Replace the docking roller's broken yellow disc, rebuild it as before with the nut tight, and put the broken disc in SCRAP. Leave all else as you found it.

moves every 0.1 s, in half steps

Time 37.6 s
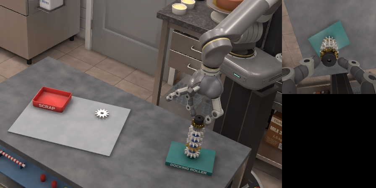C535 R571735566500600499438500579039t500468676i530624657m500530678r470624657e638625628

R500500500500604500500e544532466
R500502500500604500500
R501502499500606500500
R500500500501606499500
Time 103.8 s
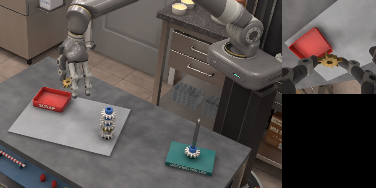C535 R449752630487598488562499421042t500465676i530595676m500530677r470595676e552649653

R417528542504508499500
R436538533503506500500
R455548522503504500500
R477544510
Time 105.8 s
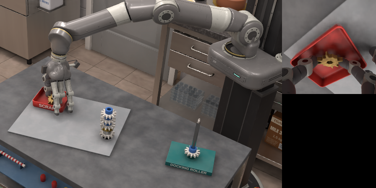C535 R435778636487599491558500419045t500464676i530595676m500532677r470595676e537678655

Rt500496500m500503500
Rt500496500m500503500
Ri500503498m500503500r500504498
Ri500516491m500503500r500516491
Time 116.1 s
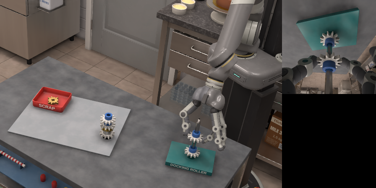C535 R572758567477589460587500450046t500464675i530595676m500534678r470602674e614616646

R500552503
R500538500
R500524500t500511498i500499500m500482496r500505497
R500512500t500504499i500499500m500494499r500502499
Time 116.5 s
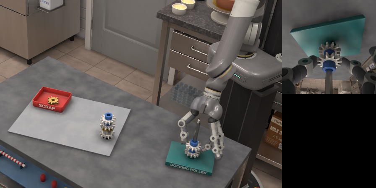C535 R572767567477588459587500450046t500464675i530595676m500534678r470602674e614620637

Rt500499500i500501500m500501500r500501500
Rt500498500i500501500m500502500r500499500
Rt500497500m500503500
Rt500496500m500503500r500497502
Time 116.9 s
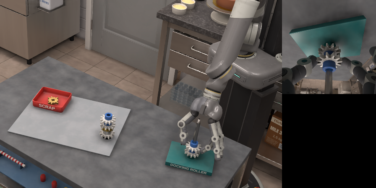C535 R572768567477588459587500451052t500462676i530595676m500537678r470601674e614621636

Rt500495500i500514492m500504500r500510494
Ri500520489r500515490
Ri500520488r500515489
Ri500515490r500508494
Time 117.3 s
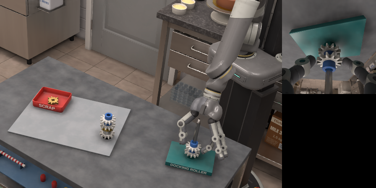C535 R572768567477588459587500451059t500458676i530614666m500540678r470613667e614620636

Ri500510492r500505496
Rr500505496
Ri500503497r500505496
Rr500505496
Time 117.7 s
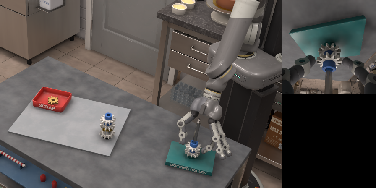C535 R572768567477588459587500451060t500457676i530623659m500540678r470616665e614620636

Ri500502498r500505496
R500498500t500496500i500504496m500504500r500505496
R500486500r500505496
R500470500r500505496
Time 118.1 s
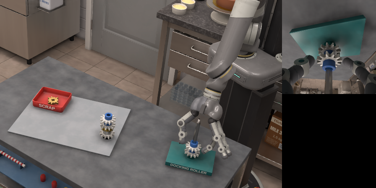C535 R572767567477588459587500450064t500455676i530622660m500543678r470621660e614620637

R500442503
R501418501
R500402500r500502498
R497396500
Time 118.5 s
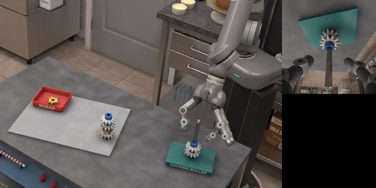C535 R572750567477588459587500450067t500454675i530622660m500544678r470623659e614613653

R489396502
R478402506
R458426511
R440450514
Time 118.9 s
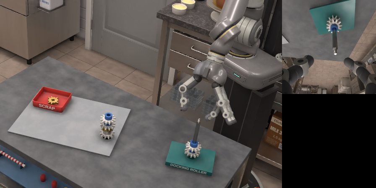C535 R567730569477588459587500451067t500454675i530622660m500544678r470623659e618610668

R441476512
R457490512
R468498510
R468500510
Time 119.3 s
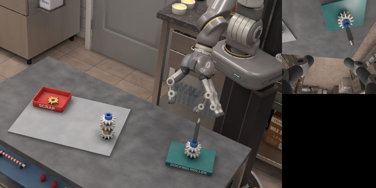C535 R557726572477588459587500451067t500454675i530622660m500544678r470623659e616610669

R448504514
R425508521
R409516525500498500500
R402524526e453512475
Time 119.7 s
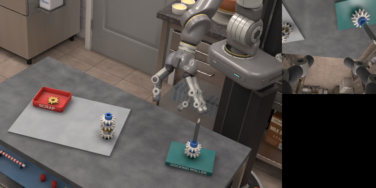C535 R542728576477589459587500451067t500454675i530622660m500544678r470623659e610611666

R401530527
R404536527
R402540529
R404540527
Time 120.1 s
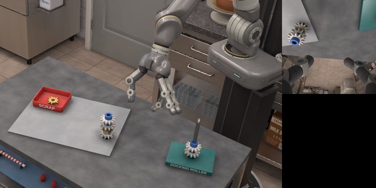C535 R520736582478589459587500452067t500454675i530622660m500544678r470623659e596616661

R404540527
R405538526
R415536522
R430532520
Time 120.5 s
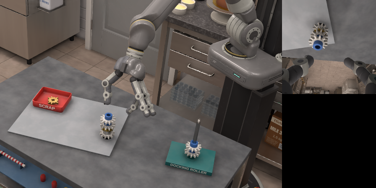C535 R500745587478589459587499452067t500454675i530622660m500544678r470623659e579623660

R458530513
R481526506
R496514501
hold
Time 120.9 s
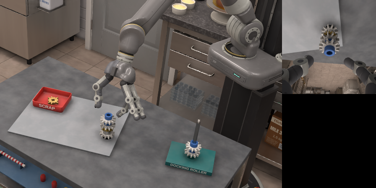C535 R493750589478589459587500452067t500454675i530622660m500544678r470623659e573627660

hold
hold
hold
R501510499
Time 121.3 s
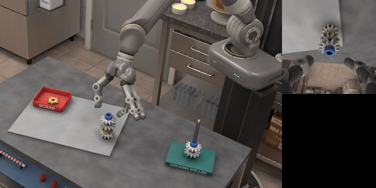C535 R494750589477588459587500451067t500454675i530622660m500544678r470623659e573627660

R500524500
R500542500
R500554500i500503497m500499500r500502498
R500554500t500504500i500502498m500493499r500501499
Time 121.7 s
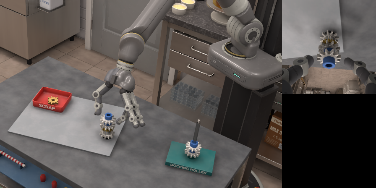C535 R494760589478589459587500451066t500454675i530621660m500544678r470622659e568630659

R500546500t500502500i500503497m500498500r500502498
R501536501t500506500i500502498m500492499r500501499
R503526500t500500501i500505496m500502500r500504496
R500512500t500499500r500504496
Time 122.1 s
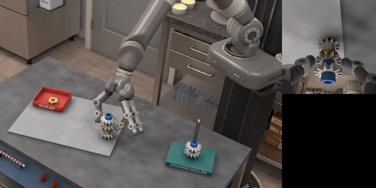C535 R494767589477588459587500451059t500457676i530622659m500539677r470622660e563634659

hold
Rt500499500i500501499r500504496
Rt500504500m500496500r500503497
Rt500505500
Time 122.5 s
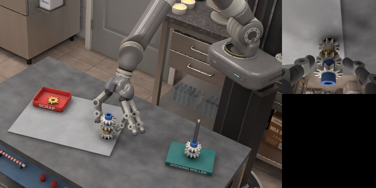C535 R494767589477588459587500451059t500457676i530625657m500540678r470621660e563635659

Rt500505500m500496500
Rt500505500m500496500
Rt500505500m500496500
Rt500505500m500496500
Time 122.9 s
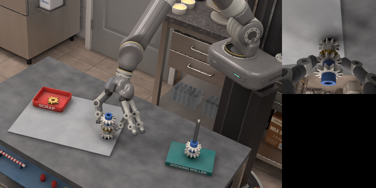C535 R494767589477588459587500451051t500462676i530625657m500536678r470621660e563635659

Rt500501500m500499500
Rt500505499i500497502m500491499r500502498
Rt500511497i500494505m500483496r500499501
Rt500515496i500493506m500477494r500495504
Ri500492506m500479494r500493505
Rt500516496i500492506m500478493r500492506
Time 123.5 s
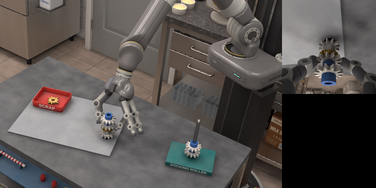C535 R494767589477588459587500451047t500464676i530617663m500534678r470615665e563635659

Ri500492506r500492505
R500500500i500492505r500492505
Ri500492505m500478494r500493504
R500498500i500492505r500493504
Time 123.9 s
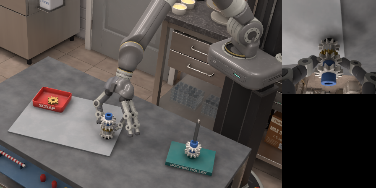C535 R494767589477588459587500451046t500464676i530607670m500534678r470606671e563635659

R503488500i500492505r500494503
R509474498r500494503
R529460493
R550448487t500515496i500499500r500496502
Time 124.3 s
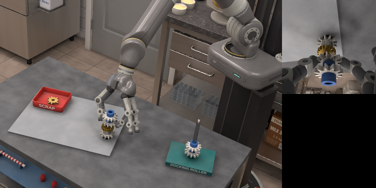C535 R496762588477588459587500451046t500464676i530599675m500534678r470599675e567631660

R566440481
R575438478i500499500r500497501
R579436477i500497501
R582436477
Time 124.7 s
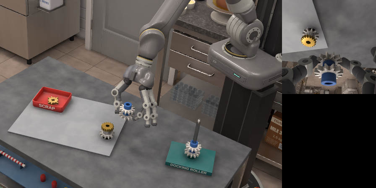C535 R512749584477588459587500451046t500464676i530597675m500534678r470595676e584621660

R580436479
R579436477
R579438477
R581440476
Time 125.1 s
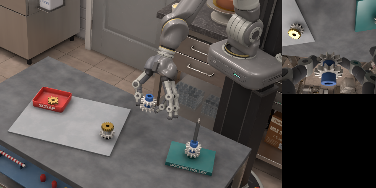C535 R530735579477588459587500451046t500464676i530596676m500534678r470595676e602613663

R585446475
R589456476
R593470475
R596482473
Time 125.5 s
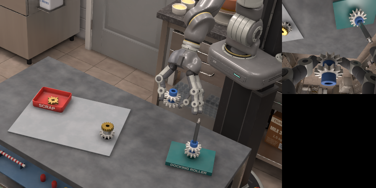C535 R549725574477588459587500451046t500464676i530596676m500534678r470595676e615610669

R598494471
R591504472
R570522480
R549536486
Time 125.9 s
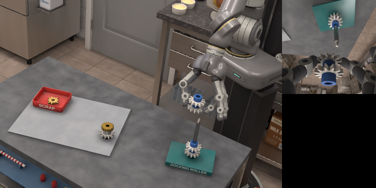C535 R569726568477588459587500451046t500464675i530596676m500534678r470595676e620609670

R526538493
R509530498
R503516500
R501506501
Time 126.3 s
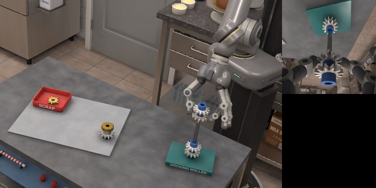C535 R572733567477588459587500451046t500464675i530596676m500534678r470595676e618610667

hold
hold
hold
R499504499500502500500
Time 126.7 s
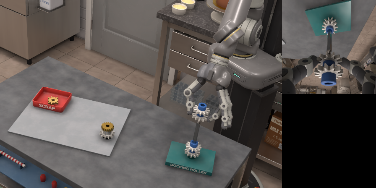C535 R572733567477588459587500451046t500464675i530596676m500534678r470595676e618610667

R499508499500504500500
R500512500
R500512500
R500510500
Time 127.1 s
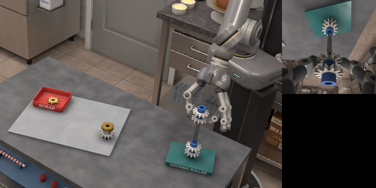C535 R572735567477588460586500450046t500464675i530596676m500534678r470595676e617610665

R500510500
R500510500
R500510500
R499510501
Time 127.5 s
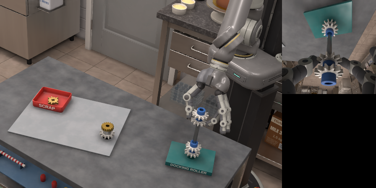C535 R572738567477588460586500450046t500464675i530596676m500534678r470595676e616611663

R499510501
R500510500
R500510500
hold
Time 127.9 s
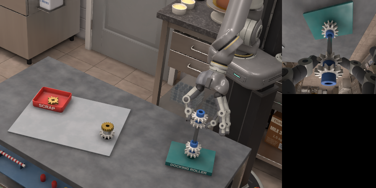C535 R572740567477588460586500450046t500464675i530596676m500534678r470595676e615611662

hold
R501502501
R500508500
R500514500
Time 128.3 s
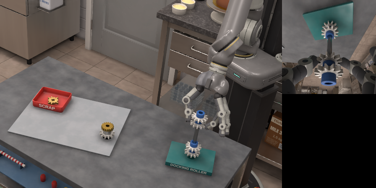C535 R572741567477588460586500450046t500464675i530596676m500534678r470595676e615611661

R500520500
R500524500
R500524500
R500528500
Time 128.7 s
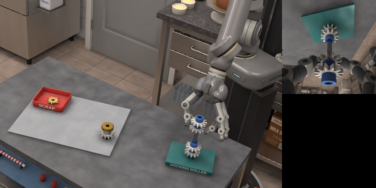C535 R572747567477588460586500450046t500464675i530596676m500534678r470595676e614612657

R500540500
R500552500
R500552500
R500542500
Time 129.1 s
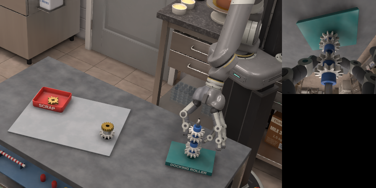C535 R572757567477589460587500450046t500464676i530596676m500534678r470595676e613615648

R501530501
R500522500t500511498i500499500m500483496
R500512500t500504499m500494499
Rt500499500i500501500m500501500
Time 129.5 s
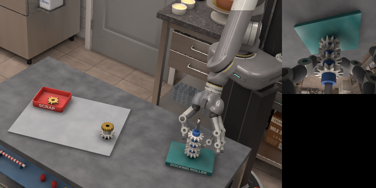C535 R572761567477588460586500450048t500464676i530595676m500535678r470595676e614617643

Rt500498500i500501500m500502500
Rt500497500m500503500
Rt500496500m500504500
Rt500495500i500514492m500504500r500514492
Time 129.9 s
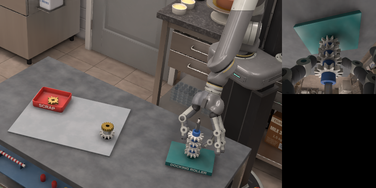C535 R572761567477588460587500450055t500460676i530596676m500538678r470595676e615617643

Ri500517490r500517491
Rt500498500i500516490r500517490
Ri500514490r500515490
Ri500511492r500513490
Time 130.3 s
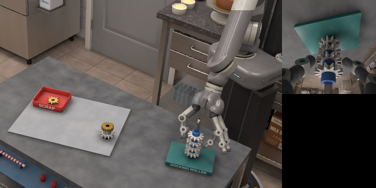C535 R572761567477588460586500450059t500458676i530617663m500540678r470618663e615617643

Ri500509493
Ri500505496r500505496
hold
Rr500501499
R500498500t500496500i500501499m500504500
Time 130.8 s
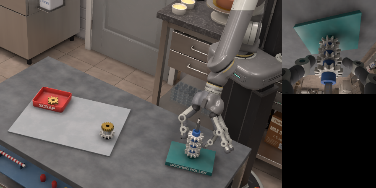C535 R572761567477588460586500450059t500458676i530624658m500540678r470624657e615617643

R500486500
R500470500t500496500
R500444500m500502500
R499420501
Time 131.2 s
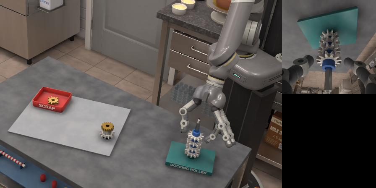C535 R572752567476588459586500450067t500454676i530624657m500544678r470624657e613615650

R496404501e511474581
R491398502
R476410506503500497500
R451430512506500497500
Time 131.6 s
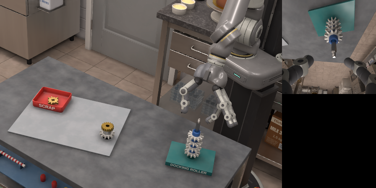C535 R568732569477589460586500450067t500454676i530625657m500544678r470624657e617610666

R440456514507500496500
R443478514506500495500
R460494509504500496500
R471498507
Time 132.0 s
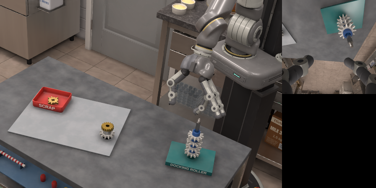C535 R557728571480591464587500450068t500454676i530625657m500544678r470624657e615610667

R466500509504502499500
R447504513506502497500
R423514519507500496500
R405520523509500495500
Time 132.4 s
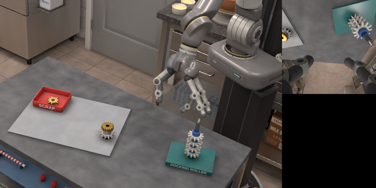C535 R544729575482593468587500450068t500454676i530625657m500544678r470624657e609612663

R401530527509500495500
R405540526509500495500
R407546525509500495500
R407548525510500496500
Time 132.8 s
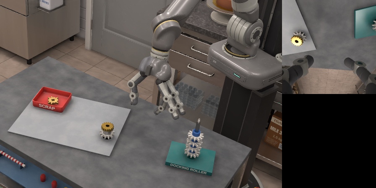C535 R523738580486596475587500450068t500454676i530625657m500544678r470624657e594617656

R407548525510500496500
R409548525507500496500
R409550525507502496500
R411552524507502496500
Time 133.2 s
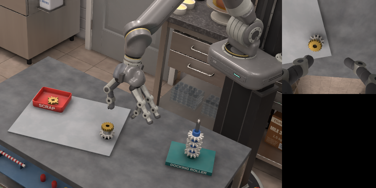C535 R503749586490598482587499450068t500454676i530625657m500544678r470624657e578627650

R430560517507500496500
R451564514504500499500
R474552507
R491534502
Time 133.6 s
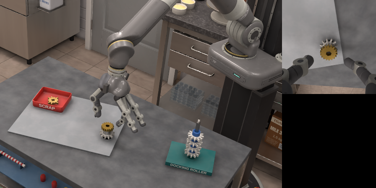C535 R493762588492598485587499450068t500454676i530625657m500544678r470624657e566638647

R500516500501500501500
hold
hold
hold
R500508500
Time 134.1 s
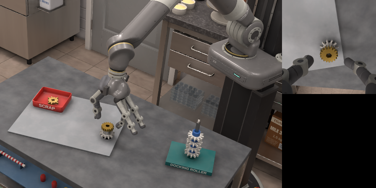C535 R493763589492599485587500450068t500454676i530625657m500544678r470624657e565638646

R500520500
R500536500
R500544500e488518487
R500546500t500504500i500499501m500494500r500499501e488520487
